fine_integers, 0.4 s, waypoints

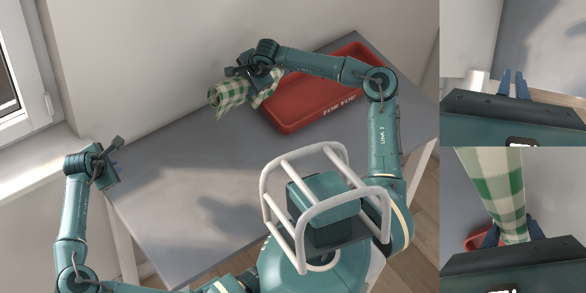R 618 -237 132, 38 1 -93, 93 -1 38, 50. L 564 212 147, 32 -51 -80, -92 3 -39, 12. Base. Camera -471 592 1686, 49 -33 -80, -56 -83 1
61781,-23698,13214,20182,20077,3994,5044,56383,21172,14673,18958,-21826,9574,1163,0,0,0

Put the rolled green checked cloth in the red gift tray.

61368,-34040,12704,20351,20190,3769,4129,56362,21167,14677,18965,-21833,9570,1163,7,-11,5
